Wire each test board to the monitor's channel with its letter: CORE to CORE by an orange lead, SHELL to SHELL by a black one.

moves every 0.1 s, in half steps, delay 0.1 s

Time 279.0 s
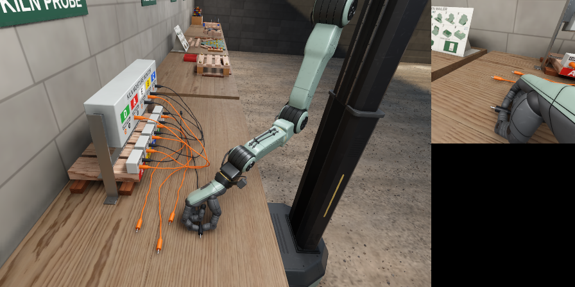C533 R501658366501587452400500497000t523542628i525567630m508552583r487548574e588603461

R500468502500504498500t500505498i501495498m500500496r500501497
R500456508502508496500t500503498i500496498m500500496r500501497
R498448514504514496500r500501497
R495446522504522494500t501505498m500501498
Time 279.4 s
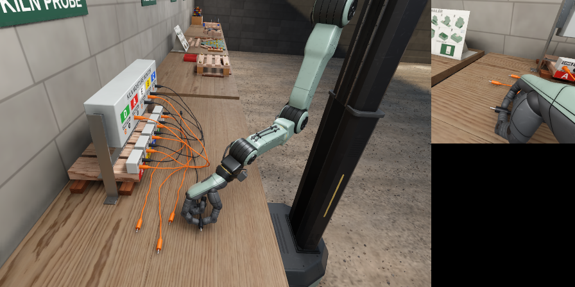C533 R500651367500588452400502503000t522541628i525567631m508552578r487550570e588603462

R489446528506528492500i501495497r500501498
R479444533506532492500t501507497i501494497m500502499r500502499
R471442537506534492500t501508497i501493496
R465440539506534492500t501509496i501492496
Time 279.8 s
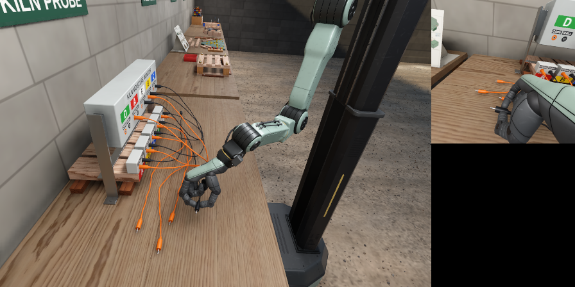C533 R497639374495590456403506524001t522541628i525567630m508554576r487551568e587602460

R459436541504534494500t502510496
R453436543504536496500
R449436543506536496500t502511496i502490495
R447436545504536498500t501510496
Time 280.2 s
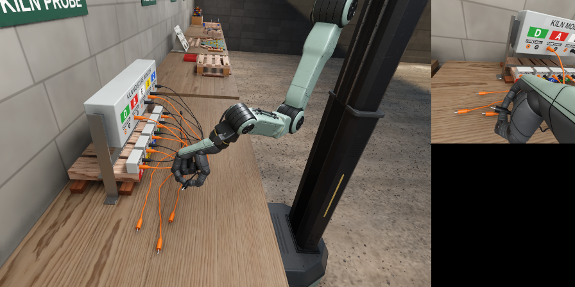C533 R488625383487591461413509549000t523541628i525567630m508554576r487552568e581599454

R447440545504536498500
R445442547504536500500
R445444547504534500500
R447450547504534500500
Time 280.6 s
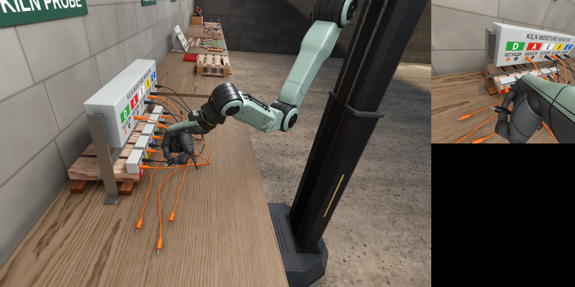C533 R476612394478592467430508571000t523541629i525567631m508554576r487552568e571594448

R451454547502536502500
R453460547502536504500
R457466547502534504500t501507497i501493497
R459472547502534504500t501506497i501494497
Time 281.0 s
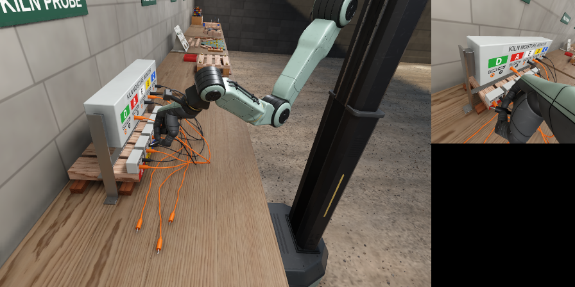C533 R464602404469592476451507587000t523541629i525567631m508554576r487552568e561587443

R463478547502534504500t501505498i501495498
R467484545502536504500
R471490545502536506500t501505498
R477500545502534506500
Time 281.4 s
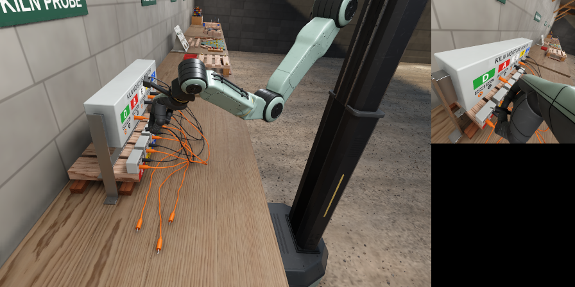C533 R456598415461591486476505597001t523541629i525568631m508554576r487552568e553582442

R481508546502532506500
R479512539502530506500
R477518529502524504500
R477520519502516502500
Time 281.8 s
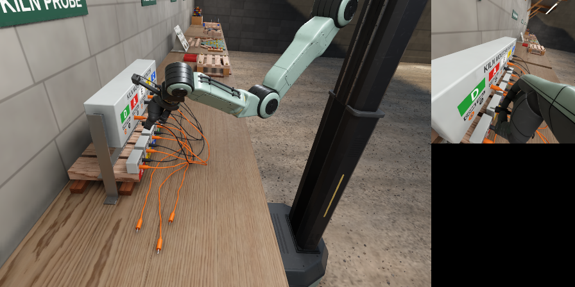C533 R451600425455589497499503600001t523541629i525568631m508554576r487552568e549578442

R478518511500508502500
R482512506500504502500
R488508502
R494502500
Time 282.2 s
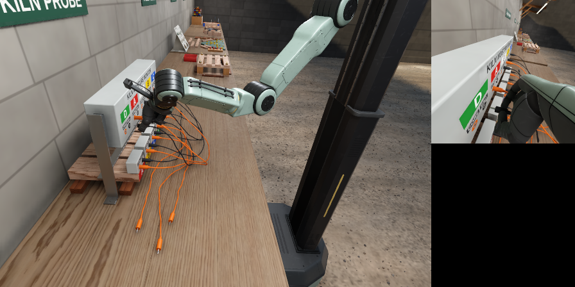C533 R446604427454589500505503600001t523541629i525568631m508554576r487552568e545576442

R498500500
hold
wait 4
R496500500498502500500t501506497i501494496
R492500498496504500500t501507497i501493496
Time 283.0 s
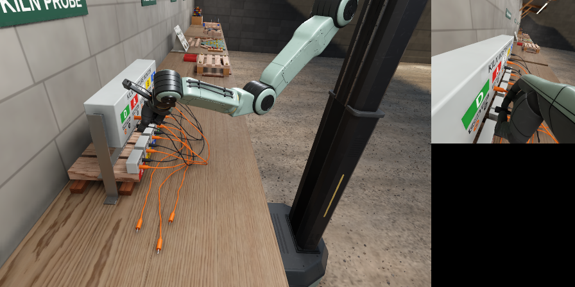C533 R446604427454589500505503600001t523541629i525568631m508554576r487552568e545575442

R490500500
R488500500
R486500500
R488498500
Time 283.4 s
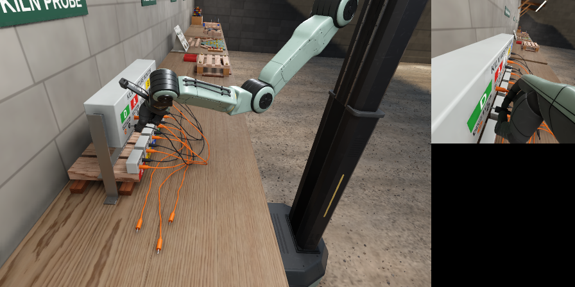C533 R444604427454589499507504600001t523541629i525567631m508554576r487552568e543573441

R494498500
hold
hold
R498500500t502510496i502491495
